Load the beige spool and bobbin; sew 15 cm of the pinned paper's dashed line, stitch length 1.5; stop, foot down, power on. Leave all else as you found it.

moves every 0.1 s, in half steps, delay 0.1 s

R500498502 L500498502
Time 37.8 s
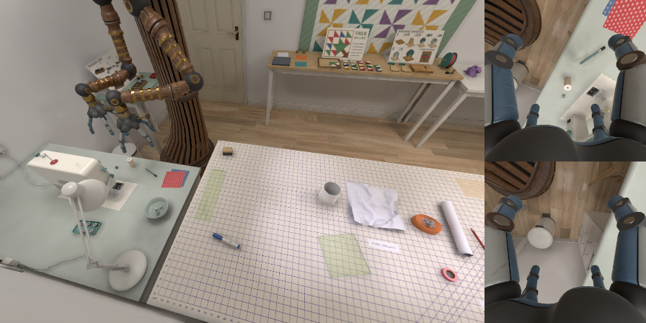C549 R241719534500600500421500438195t500390679i609500679m500609679r391500679e269662634 L330699473499600500588501453195t500610679i610500679m500390679r390500679e423633520

R500502498498502500500t500506500i494500500m500494500r506500500
R501506492494506502500t500512500i489500500m500489500r511500500
R503512484488514503500t500511500i489500500m500489500r511500500
R502518474484520505500t500509500i489500500m500489500r511500500 L500498504
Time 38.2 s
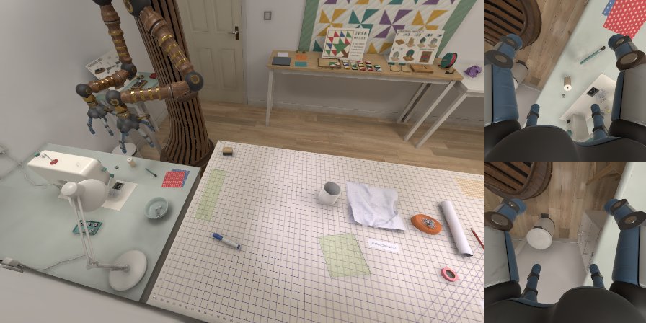C549 R241720532499600497419498441182t500399679i601500679m500601679r399500679e269662634 L330699473499600500588501453195t500610679i610500679m500390679r390500679e423633520

R502522468480522507500t500506500i489500500m500489500r511500500
R504524466478524507500t500505500i489500500m500489500r511500500
R504524466478524505500t500505500i489500500m500489500r511500500
R504524468480524505500t500507500i489500500m500489500r511500500
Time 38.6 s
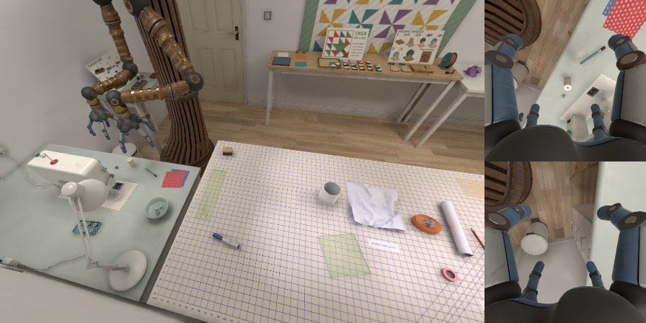C549 R242725524493599484410487458160t500408679i588500679m500588679r412500679e271662636 L330699473499600500588501453195t500610679i610500679m500390679r390500679e423633520

R502518472482520505500t500508500i489500500m500489500r511500500
R503512480486514505500t500508500i489500500m500489500r511500500
R501506490490508503500t500508500i489500500m500489500r511500500
R500502498t500509500i489500500m500489500r511500500
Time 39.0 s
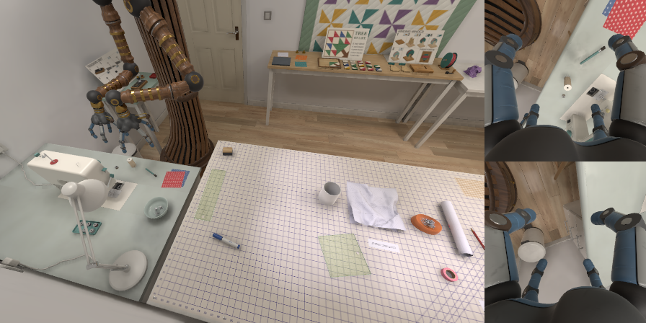C549 R242729518487596476406480472138t500417679i575500679m500575679r425500679e272662637 L330699473499600500588501453195t500610679i610500679m500390679r390500679e423633520

Rt500509500i488500500m500488500r512500500
Rt500509500i488500500m500488500r512500500
Rt500509500i488500500m500488500r512500500
Rt500511500i487500500m500487500r513500500
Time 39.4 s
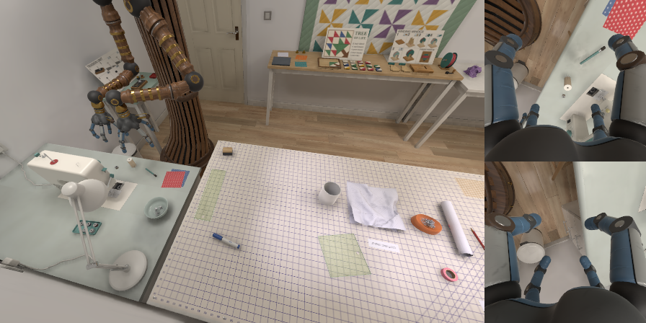C549 R242730517487596474406480472113t500429679i561500679m500561679r439500679e273662638 L330699473499600500588501453195t500610679i610500679m500390679r390500679e423633520

Rt500512500i487500500m500487500r513500500
R500498504t500512500i487500500m500487500r513500500
Rt500513500i487500500m500487500r513500500
Rt500513499i494500499m500494499r506500499
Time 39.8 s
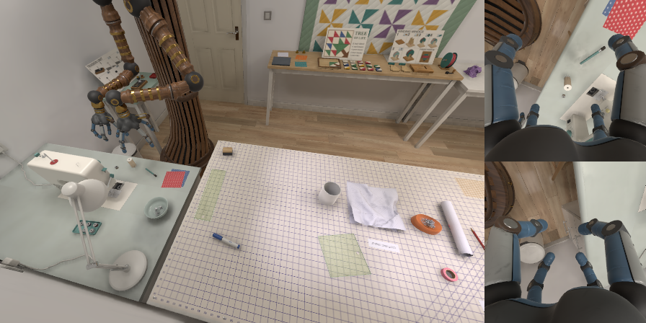C549 R242729518487596474406480472083t500443679i546500679m500546679r454500679e273662638 L330699473499600500588501453195t500610679i610500679m500390679r390500679e423633520

Rt500513499i494500499m500494499r506500499
R500498504t500513500
Rt500503499i492500498m500492498r508500498
Rt500499500i500500501m500500501r500500501
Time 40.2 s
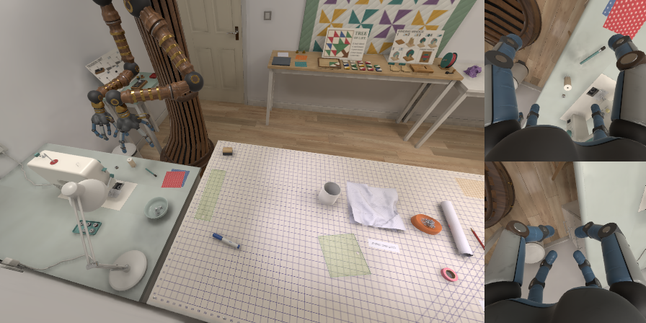C549 R242729518487596474406480472059t500459679i539500678m500539678r462500678e273662638 L330699473499600500588501453195t500610679i610500679m500390679r390500679e423633520

R500496502t500501500i501500500m500501500r499500500 L500494504
R500484502t500511497i490500496m500490496r510500496e498484496 L500484504e498486498
R500466502t500500501i501500500m500501500r499500500e498466496 L500468502e498468498
R500456502t500499501i501500501m500501501r499500501e498456496 L500456502e498458498
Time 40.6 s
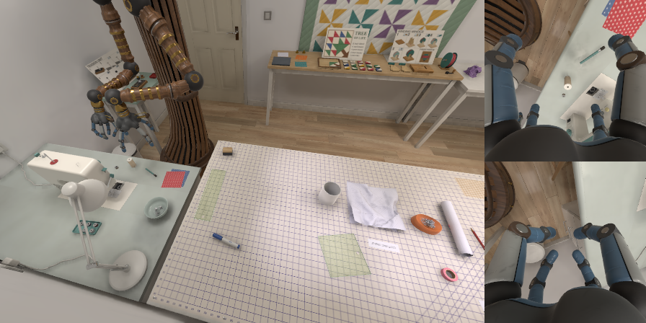C549 R242727518487596474406480472049t500464677i533500677m500533677r467500677e273661638 L330696473499600500588501453195t500610679i610500679m500390679r390500679e423632520

R500456504t500498502i506500503m500506503r494500503e498458496 L498454504e498458498
R498460504i503500501m500503501r497500501e498458498 L498460504e498460498
R500474502e498470496 L500474502e498472498
R500492502
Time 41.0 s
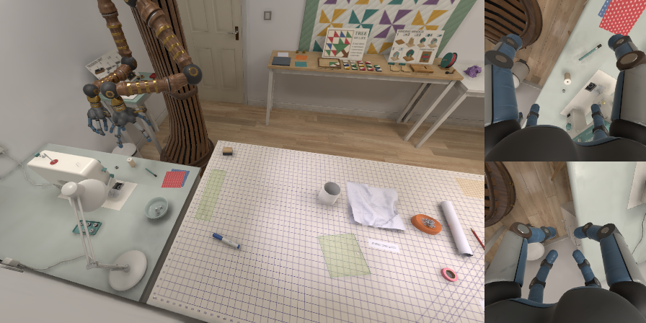C549 R242718518487596474406480472056t500462679i537500679m500537679r463500679e273652638 L330688473499600500588501453195t500610679i610500679m500390679r390500679e423623519

hold
hold
L500496504
hold
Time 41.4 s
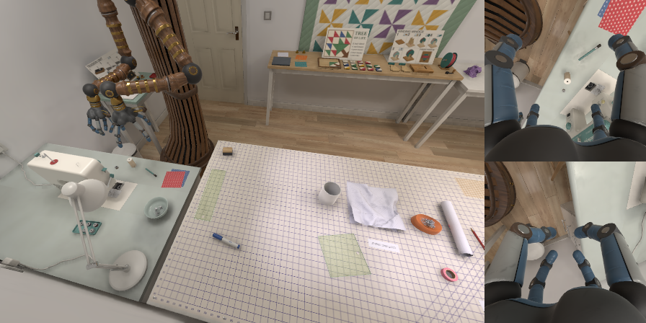C549 R242718518487596474406480472056t500462679i538500679m500538679r462500679e273651638 L330687473499600500588501453195t500610679i610500679m500390679r390500679e423621520

B501500503
B504501512
B508503526
B512504541
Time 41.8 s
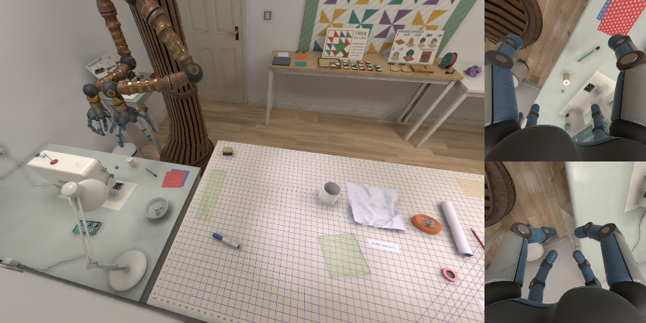C549 R244718515488596474407480470056t500462679i538500679m500538679r462500679e272651637 L333687472499600500589501455195t500610679i610500679m500390679r390500679e424621520

B515506553
B518507562
B520508568
B521508571
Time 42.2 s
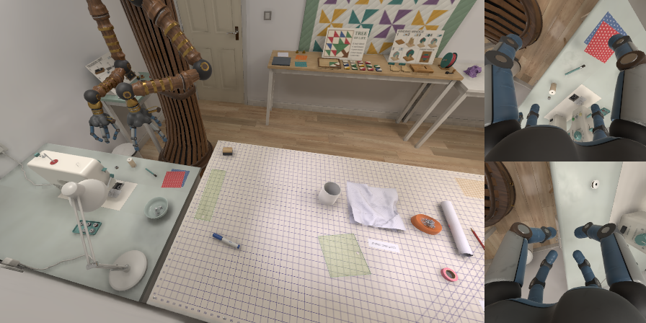C549 R261718494492596472413480455056t500462679i538500679m500538679r462500679e268651621 L355687467499600500596501471195t500610679i610500679m500390679r390500679e436621529

B521508572
B520507569
B518507562
B515506553
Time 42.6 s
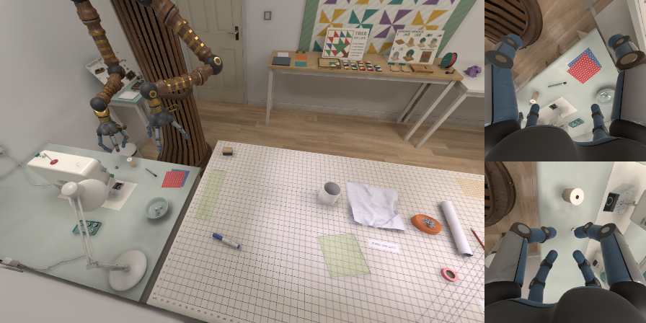C549 R286718473498596471425480437056t500462679i538500679m500538679r462500679e266651598 L384687467499600500600501492195t500610679i610500679m500390679r390500679e450621545

B512505541
B508503528
B504501513
hold
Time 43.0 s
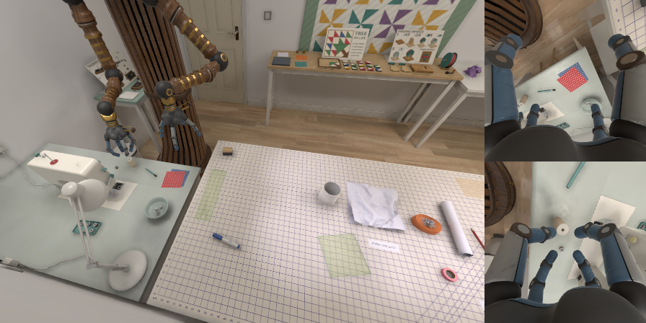C549 R301718464501596471432480429056t500462679i538500679m500538679r462500679e268651585 L399687469499600500600501503195t500610679i610500679m500390679r390500679e457621556

hold
hold
hold
hold
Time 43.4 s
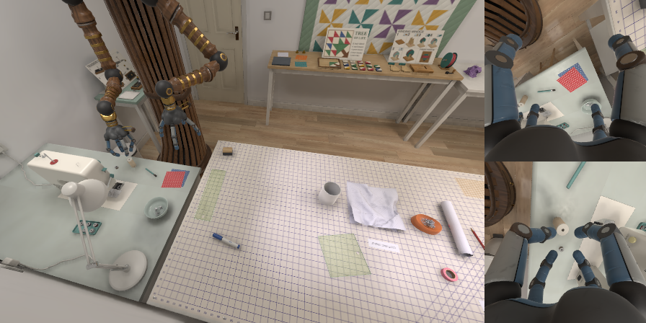C549 R300718465501596471432480429056t500462679i538500679m500538679r462500679e267651584 L399687469499600499600501503195t500610679i610500679m500390679r390500679e457621556

hold
hold
hold
hold
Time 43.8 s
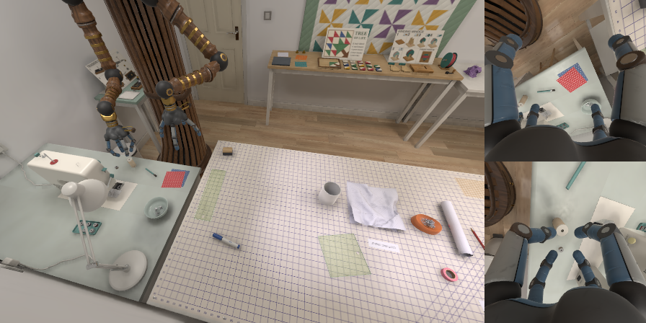C549 R301718464501596471432480429056t500462679i538500679m500538679r462500679e267651584 L399687469499600500600501503195t500610679i610500679m500390679r390500679e457621556

hold
R500514500
R502530496
R504544494
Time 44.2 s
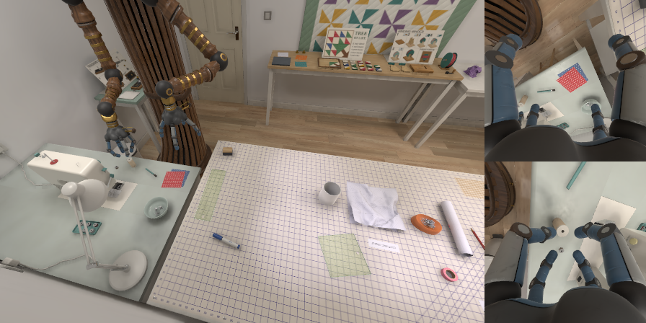C549 R301720464501596471432480429056t500462679i538500679m500538679r462500679e267651584 L399687469499600500600501503195t500610679i610500679m500390679r390500679e457621556

R503550492498498500500
R502552498
R500548502
R498540504
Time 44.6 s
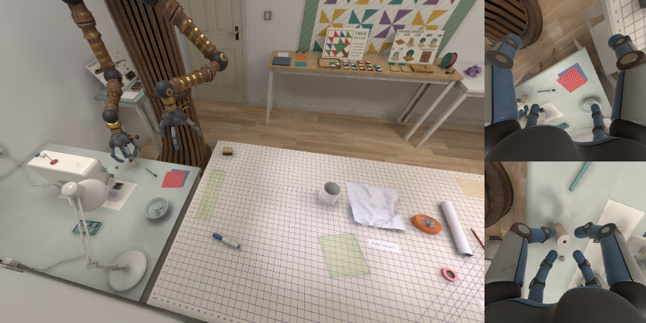C549 R302731462501596471433479429056t500462679i538500679m500538679r462500679e267650581 L399687469499600500600501503195t500610679i610500679m500390679r390500679e457621556

R498532504
R498518502
hold
hold
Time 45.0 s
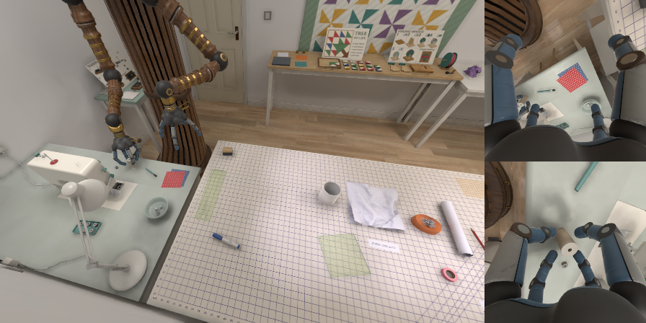C549 R302737462501596471433479429056t500462679i538500679m500538679r462500679e267650580 L399687469499600500600501503195t500610679i610500679m500390679r390500679e457621556

Rt500503500i497500500m500497500r503500500
Rt500509500i492500500m500492500r508500500
Rt500513500i488500500m500488500r512500500
Rt500513500i488500500m500488500r512500500
Rt500506500i488500500m500488500r512500500
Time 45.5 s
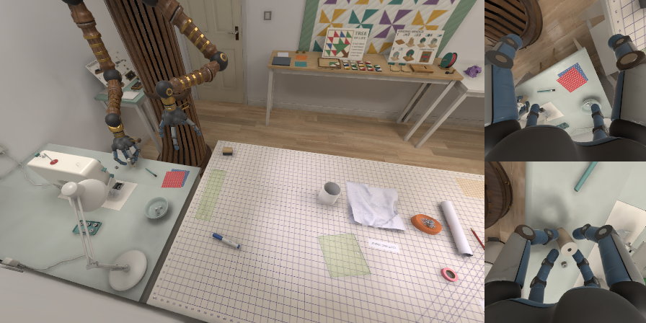C549 R302737462501596471433479429042t500470679i532500679m500532679r468500679e267650580 L399687469499600500600501503195t500610679i610500679m500390679r390500679e457621556

Rt500503500i494500500m500498500r506500500
Rt500503498i497500498m500497498r501500499
Rt500508496i490500494m500491494r507500495
Rt500512494i484500491m500483492r514500492
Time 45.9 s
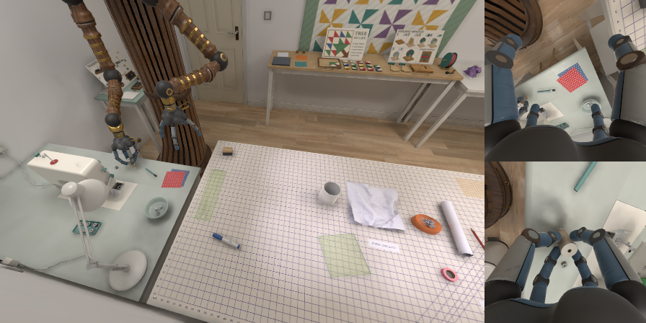C549 R302737462501596471433479429032t500476680i526500681m500527680r475500680e267650580 L399687469499600500600501503195t500610679i610500679m500390679r390500679e457621556

Rt500514493i480500490m501480490r519500490
R500498502
Rr517500491
Rt500510496i487500494m501486494r512500495
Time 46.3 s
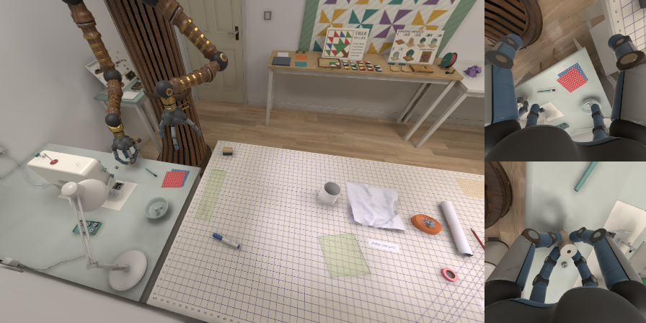C549 R302737462501596471433479429029t500477679i525500679m499525679r476500678e267650580 L399687469499600500600501503195t500610679i610500679m500390679r390500679e457621556

hold
Rr512500494
R498496502t500510495
R498484502
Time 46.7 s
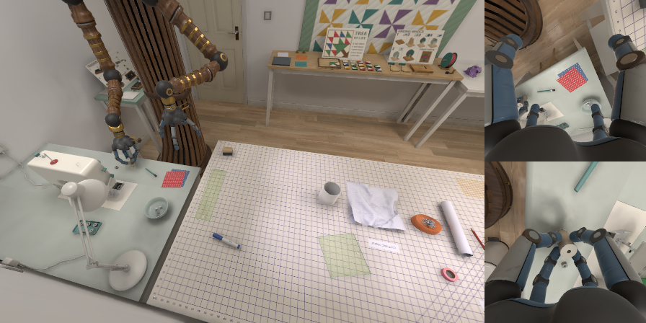C549 R302737463501596471433479429029t500477680i525500679m499526679r476500679e267650580 L399687469499600500600501503195t500610679i610500679m500390679r390500679e457621556

R498468502
R498450502
R496436500
R491420493t500511494i485500492m502484492r514500492
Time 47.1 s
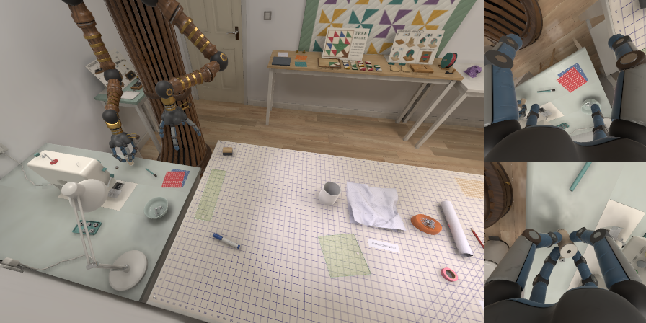C549 R302729462501595470433479429029t500477679i525500679m499526679r476500679e267650582 L399687469499600500600501503195t500610679i610500679m500390679r390500679e457621556

R487408485t500512493i483500491m502482491r516500491
R483400481t500513493i481500491m501480490r518500491
R481398479r517499491
R483394479
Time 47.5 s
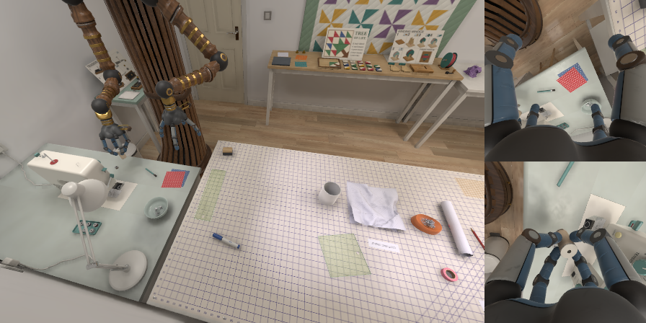C549 R299709459502595470433479429029t500477679i525500679m500526679r477500678e267650580 L399687469499600500600501503195t500610679i610500679m500390679r390500679e457621556

R483392479i481500490m501481490
R483394481
R481394479
R481394479
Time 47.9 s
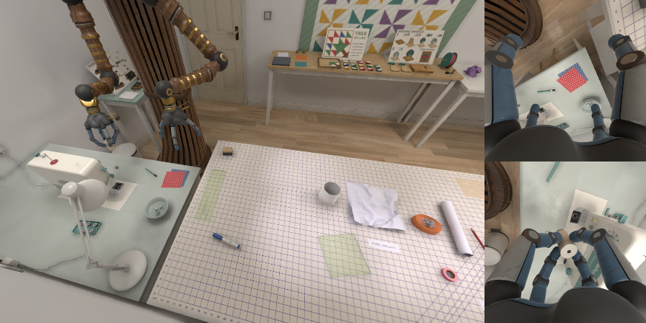C549 R295686454502595470433479429029t500477679i525500679m500525679r477500678e266649573 L399687469499600500600501503195t500610679i610500679m500390679r390500679e457621556

R481394479
R476396475
R472400468
R459414457502502500500
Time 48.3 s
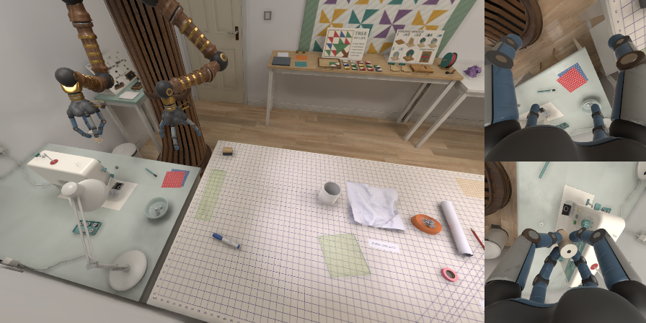C549 R291663449502595470433479429029t500477679i525500679m500525679r477500678e264646560 L399687469499600500600501503195t500610679i610500679m500390679r390500679e457621556

R444428444502504500500
R434450434500504500500t500511494i484500492m502484492r515500492
R427470429500504500500t500509496i487500494m502486494r512500494
R423482427500504500500e466466438
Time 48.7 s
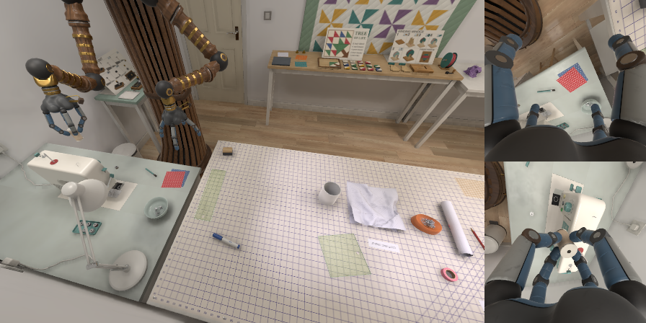C549 R279650436501596471431479430029t500477679i525500679m500525679r477500678e260640544 L399687469499600500600501503195t500610679i610500679m500390679r390500679e457621556

R423484427498504500500t500510495i486501493m502485493r513500494
R423486427498506500500t500512494i484501492m501484492r514500493
R425488427498506500500t500513494i482501491m501482491r516500492
R427488429498504500500t500514493i481501490m501481490r517499491
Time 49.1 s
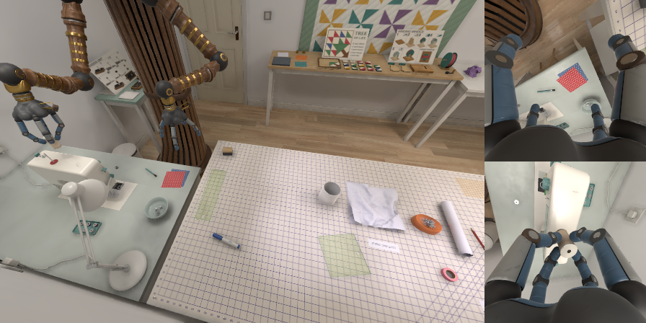C549 R262647419500596472428480433029t500477679i525500679m500526679r476500679e253633531 L399687469499600500600501503195t500610679i610500679m500390679r390500679e457621556

R432488436498504500500t500513493
R445490449
R462494466498502500500
R481496485
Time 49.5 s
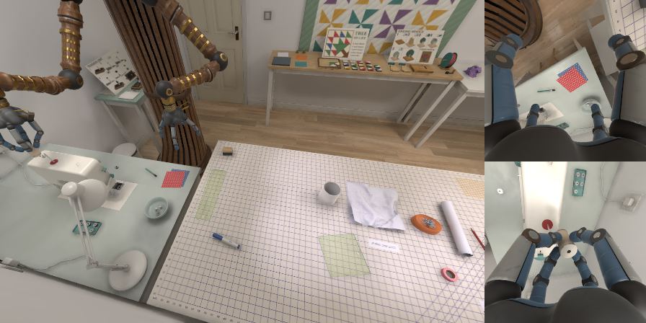C549 R249646405499596472427480435029t500477679i525500679m500525679r477500679e248624520 L399687469499600500600501503195t500610679i610500679m500390679r390500679e457621556

hold
hold
hold
hold
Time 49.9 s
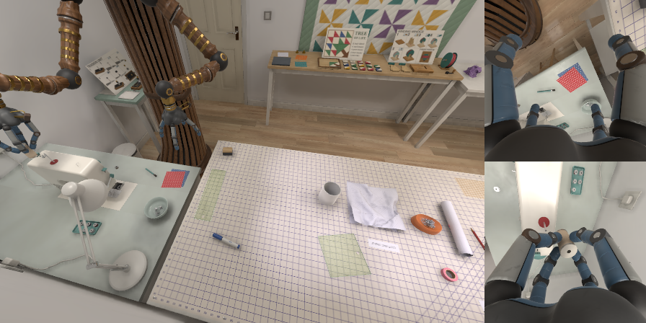C549 R248645404499596471427480435029t500477679i525500679m500525679r477500679e247623519 L399687469499600500600501503195t500610679i610500679m500390679r390500679e457621556

hold
R501502516
R506504530502500500500
R509508540504500498500
R509508540506500498500
